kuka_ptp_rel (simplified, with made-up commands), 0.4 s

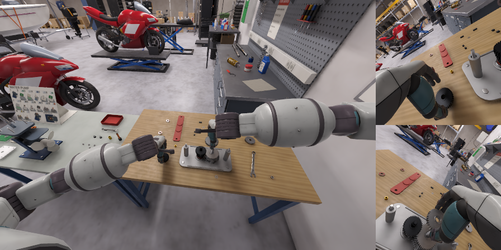R joints 105 42 -109 127 39 -76 96, 593 -64 150, 2 0 -100, 100 1 2, 58, tips 21 17 153, 34 95 155, 9 96 155. L joints 39 53 -49 131 17 -86 70, 536 206 53, 1 0 -100, -98 -18 -1, 73, tips 21 -11 153, 33 -105 154, 9 -105 154. Torso joints 530. Base. Camera 157 10 670, 71 9 -70, 12 -99 0

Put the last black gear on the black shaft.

R: PTP_REL {A1 -1.55, A2 0.99, A3 -0.78, A4 1.90, A5 -2.38, A6 -0.69, A7 1.27}
R: GRIP(43.5)
L: PTP_REL {A1 -0.19, A2 0.01, A3 -0.10, A4 -0.06, A5 -0.10, A6 0.11, A7 0.06}
SET_torso({t1 1.0})
